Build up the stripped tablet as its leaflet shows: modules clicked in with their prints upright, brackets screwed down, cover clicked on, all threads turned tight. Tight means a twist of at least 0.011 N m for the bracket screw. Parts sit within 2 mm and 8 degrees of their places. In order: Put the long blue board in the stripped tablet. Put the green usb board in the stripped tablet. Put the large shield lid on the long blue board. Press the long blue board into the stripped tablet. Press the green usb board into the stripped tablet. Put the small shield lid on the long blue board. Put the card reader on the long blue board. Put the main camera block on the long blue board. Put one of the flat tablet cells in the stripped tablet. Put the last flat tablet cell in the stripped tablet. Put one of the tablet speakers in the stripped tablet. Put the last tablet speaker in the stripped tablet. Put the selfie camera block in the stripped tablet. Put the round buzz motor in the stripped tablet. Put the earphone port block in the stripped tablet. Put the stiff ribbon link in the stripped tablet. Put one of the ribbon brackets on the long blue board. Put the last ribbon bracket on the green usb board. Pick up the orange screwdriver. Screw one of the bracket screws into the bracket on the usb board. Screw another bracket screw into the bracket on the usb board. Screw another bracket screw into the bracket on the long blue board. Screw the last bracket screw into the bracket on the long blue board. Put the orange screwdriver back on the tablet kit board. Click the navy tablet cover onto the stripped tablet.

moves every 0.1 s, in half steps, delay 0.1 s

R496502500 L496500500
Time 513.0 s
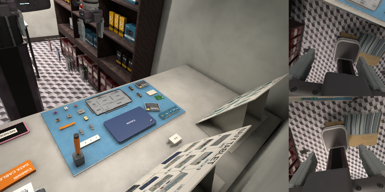C537 R377575415499600500437500423094e345456426 L447580459500600499437500423094e412466481

B502501499
B508506497
L497502499 B515513494
B523521492
B530527490
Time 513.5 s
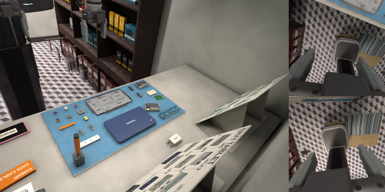C537 R382575414499600500436500424094e349456426 L453580457500600499436500423094e416466480

B536533488
B541537486
B545541484
B548543483
R498504487 B550544483
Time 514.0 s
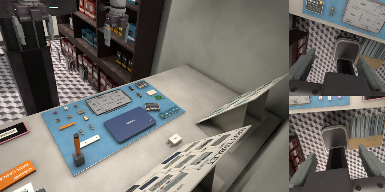C537 R408574414499600500432499427094e373456424 L481580453500600499432499427094e443466475

B551544482
B549543482
B547542483
B543539485
B538535487
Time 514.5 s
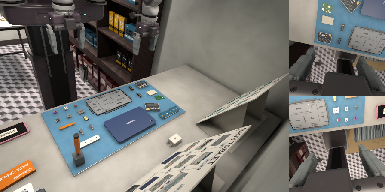C537 R439575407499600500427499432094e404455423 L515580442500600499427500432094e478465469

B534531488
B527525490
B521519493
B514512496
hold
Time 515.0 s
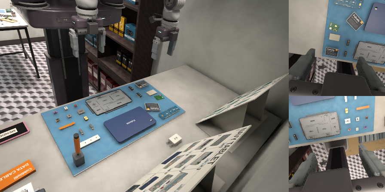C537 R458575404499600501424499435094e425455421 L534581435500600499425499434094e500465464

hold
hold
hold
hold
hold
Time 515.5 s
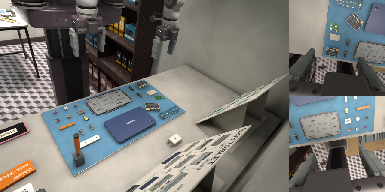C537 R457574405499600500424500435094e426455421 L534580436500600499425500434094e502465464

hold
hold
hold
hold
R504486488496498498500 L481496515
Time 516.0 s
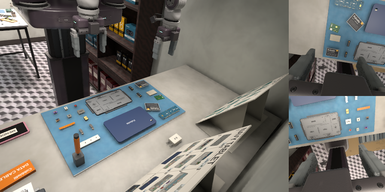C537 R458575404499600500424499435094e427455421 L534580436500600499425500434094e502465463

R516470473493496493500 L465490530
R525452462488494489500 L445484548
R532438450486492485500 L429478560
R533430445485490484500 L423476564
R537428443485490484500 L424478563503502501500
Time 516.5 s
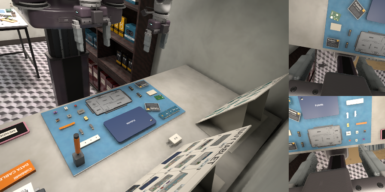C537 R465563395508599491428500430094e421451422 L522576447501600499425500434094e496458469

R540430443483490485500 L434482557
R540432443483490485500 L447484546
R538430442484490482500 L461490532
R536432446485492481500 L474494519
R531440452487492484500 L484496508
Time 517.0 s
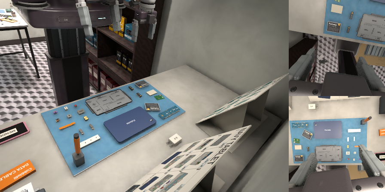C537 R476543379525594479435500424094e414447424 L508572459500600500424500435094e485451479

R523452461490492488500
R514468474492496491500
R508480483496498493500
R500490493
hold
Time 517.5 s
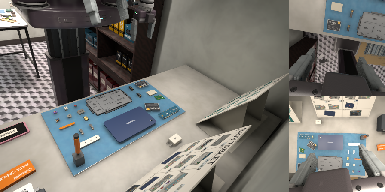C537 R482533371534590474439500421094e412446424 L507572460500600500424500435094e484450479

R496500500
R496502500
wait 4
R493500500 L493500500
R490500499 L491500501
hold
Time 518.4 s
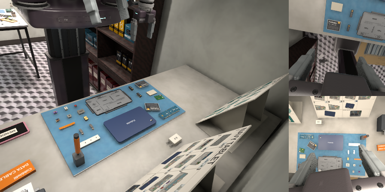C537 R482533371534590474439500421094e412446424 L507572460500600500424500435094e484450479

R493502500 L494498499
hold
hold
L496502500
R496510500e518516491 L496510500e519516492
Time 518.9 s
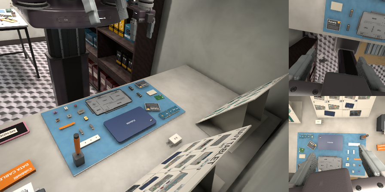C537 R482533371534590474439500421094e411446424 L507572460500600500424500435094e484450480

R496524500e518530491 L494522499e517530494
R494536499e518542491 L494536499e517542494
R494546499e521548489 L496548500e521552489
R494550499e521548489 L496550500e523552488
R496544500e520548490 L497544499e518548491
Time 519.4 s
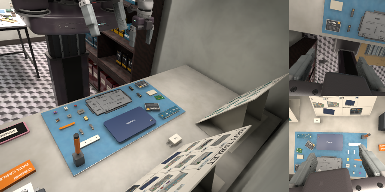C537 R482542371534590474439500421094e412453424 L506581460500600500424500435094e485458479

R496538500e518546491 L496538500e516546495
R496538500e518546491 L496538500e516546495
R496540500e518546491 L494538499e516546495
R494540499e518546491 L494540499e516546495
R494538499e516546492 L497538499e514546496
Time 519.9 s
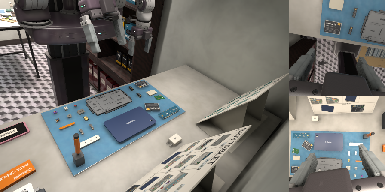C537 R482554371534590474439500421094e412464423 L506592460500600500424500435094e486469478

R496538500e516546492 L497538499e514546496
R496540500e516546492 L496540500e516546495
R496538500e516546492 L496538500e516544495
R494536499e515546493 L496534500e511544498
R494526499e511542495 L494524499e505538504
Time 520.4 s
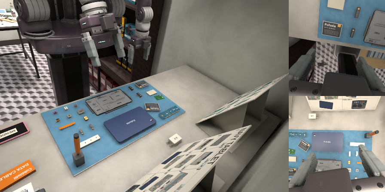C537 R482564371534590474439500421094e412475423 L507603460500600500424500435094e486480478

hold
L496502500
hold
hold
hold
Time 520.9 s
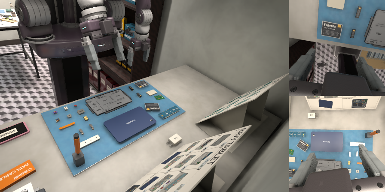C537 R482566371534590474439500421094e412479424 L506605460500600500424500435094e484484479

R477514505502502503500 L508506483500514500460
R455528512504504507500 L523514466500528500460
R436544515508506509500 L537522447500542500472
R420554521510506512500 L547526433499552498500
R414558522511508514500 L553528427499556498500
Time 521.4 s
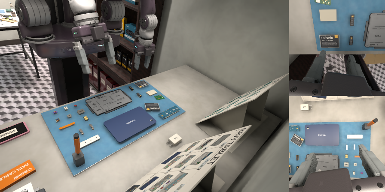C537 R472574374529593476436500423094e410479424 L513609451500600500410500456048e489487474

R413558523513508516500 L556528428499558498500
R411558524514508515500 L556530428499560498500
R411558524513510513500 L555530426499560498500
R408560524514510515500 L555528426497560499500
R410560523514508515500 L555528426497560499500
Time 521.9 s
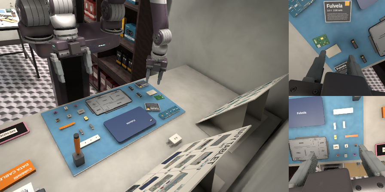C537 R449589381515598486430501429094e407480423 L530617431500600501400500510048e500499461

R411560524514508515500 L558528427499560498500
R414556525513508513500 L556530428499558498500
R421550522512508511500 L556530428499558498500
R434542516509506511500 L553530430496558498500
R453530512507504507500 L541536445496546498500
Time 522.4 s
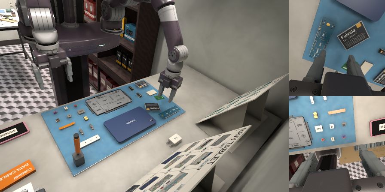C537 R428604387503600497425501434094e407483416 L546624412499600501421499561048e509517450

R468520509505502504500 L528542463499532498500
L514536481499516498500
L503524493
L497510499
L497504502499500498500
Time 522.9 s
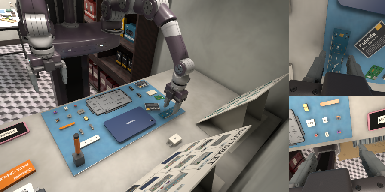C537 R423607389501600500424501435094e407485412 L552633404500600500435500576048e513532445

R494502499 L497500502
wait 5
L497498502
hold
hold
hold
L495508503
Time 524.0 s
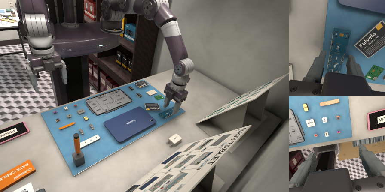C537 R423607388501600500424500435094e407485412 L552633404500600500435500576048e513532445

L496518505
L496518505
L495512503
L495508503
hold
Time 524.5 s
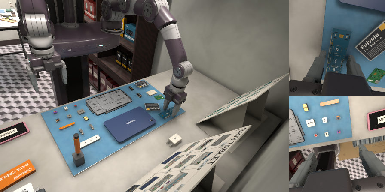C537 R423607388501600500424500435094e407485412 L552637405500600500435500576048e514534444

hold
L496500500500500500484
hold
hold
hold
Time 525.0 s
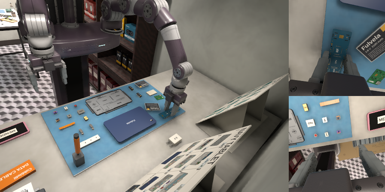C537 R423607388501600500424500435094e407485412 L552637404500600500435500576035e514535444

R496500500500500500500
L493500504500500500496
R496502500
L493498504
L493494504
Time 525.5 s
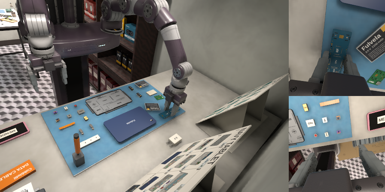C537 R423607388500600500424500435094e407485412 L552637404500600499435501576035e514534444

L493478504
L486462504
L459466507
L430482510
L408492512
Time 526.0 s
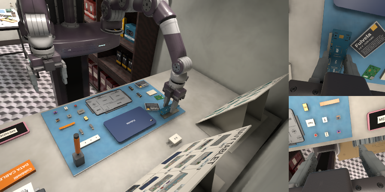C537 R423607389500600500424500435094e407485412 L548632405500600499435501576035e511528445

L397498514
L393500515
L393500515
L393500515
L392500513
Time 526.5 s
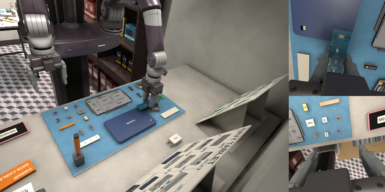C537 R423607389500600500424500435094e407485412 L522631409501600499435501576035e498516443

L390502514
L394502514
L411510513
L428520511
L458524506
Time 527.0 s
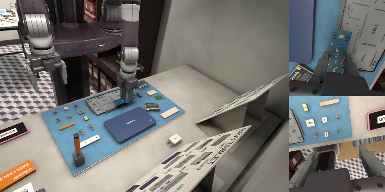C537 R423607389500600500424500435094e407485412 L495632412501600499435501576035e482512441

L482524502
L493514500
hold
hold
L496506498
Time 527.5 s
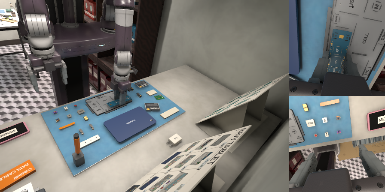C537 R423607388500600500424500435094e407485412 L490636412500600499435500576035e480514439

L495512496
L496510498
hold
L497502499
L497502499502500499510
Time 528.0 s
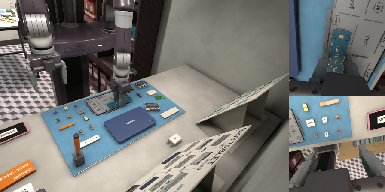C537 R423607389500600500424500435094e407485412 L489638412500600499435500576035e480516438

L497502499502500499505
hold
hold
hold
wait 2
L498498501
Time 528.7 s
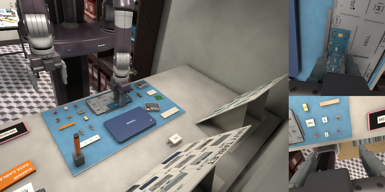C537 R423607389500600500424500435094e407485412 L489638412500600500435500576040e480516438

L498496501
L496496500
L496498500
hold
L497500499499500498480
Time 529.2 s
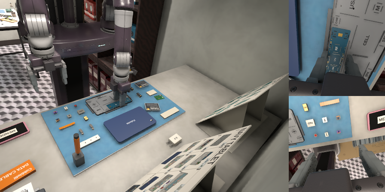C537 R423607389500600500424500435094e407485412 L489637412500600500435500576040e480515438

hold
L497500502500500500500
hold
L497502499
L497508499
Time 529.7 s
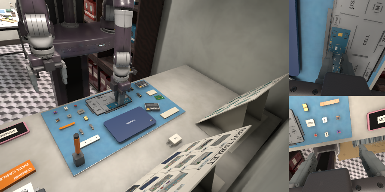C537 R423607389500600500424500435094e407485412 L489637412500600500435500576020e480515438

L496512500
L497514502
L497518502
L497520502
hold
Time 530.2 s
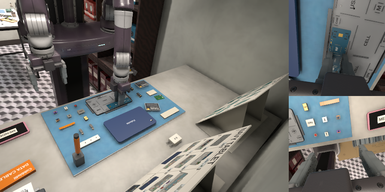C537 R422607389500600500424500435094e407485412 L489638412501600499435501576020e480516438

hold
L497524502
L497526502
L497526502
hold
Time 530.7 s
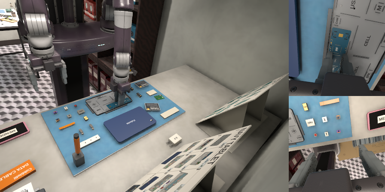C537 R422607389500600500424500435094e407485412 L490638412501600499435501576021e480516437

hold
L497504502
L499484503500498500540
L514466510500486500540
L531464518500472500533
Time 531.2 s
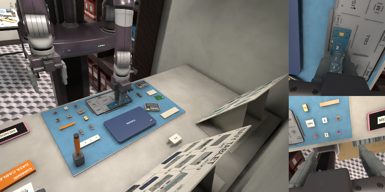C537 R423607388500600500424500435094e407485412 L490635412500600500434500575044e480515438

L548476526500458500500
L559492529501452497500
L563502528502450499500
L565504527500448500500
L565502530499446498500
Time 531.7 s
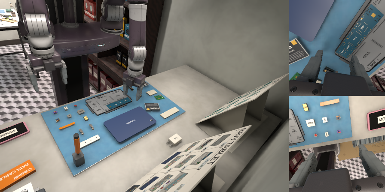C537 R423607389500600500424500435094e407485412 L506631419500600499409500541062e489510445

L563502531501448497500
L565502530501448497500
L566502529502448499500
L565502530502448499500
L565502530501448497500
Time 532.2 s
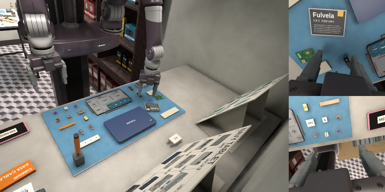C537 R423607389500600500424500435094e407485412 L525632428500600500400500492062e501512451

L562502529501450497500
L556502528502454499500
L542500521499464498500
L526500511499478498500
L510500505502490499500
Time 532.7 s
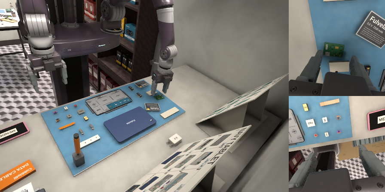C537 R423607389500600500424500435094e407485412 L540632434500600499412500452062e511514457

hold
hold
L496500500
hold
hold
L501506497
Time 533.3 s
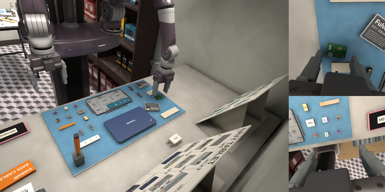C537 R423607389500600500424500435094e407485412 L541632435500600500413500450062e512514458

L504512495
L503514498
L500516500
L497516499
L496516500
